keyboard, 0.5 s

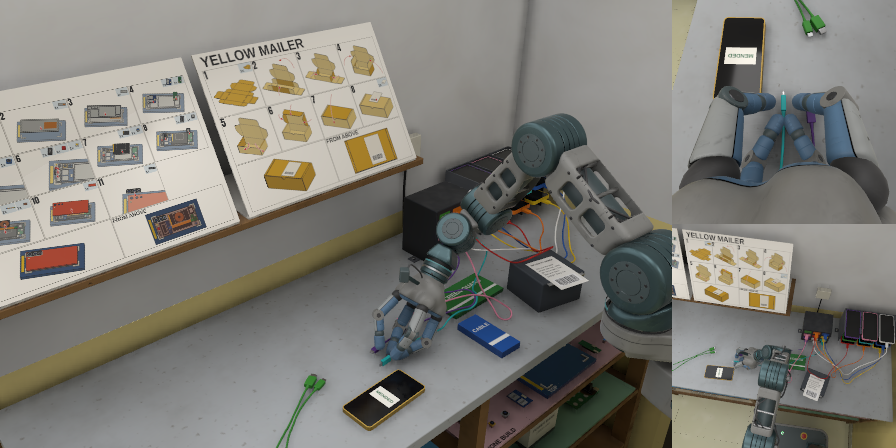R 103 833 1035, -49 73 -47, -11 48 87, 21, tips 0 -28 157, 28 0 157, 0 12 157, -12 0 157. Base. Camera 854, -1 47 88, 100 1 0

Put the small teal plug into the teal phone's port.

> r2 x16
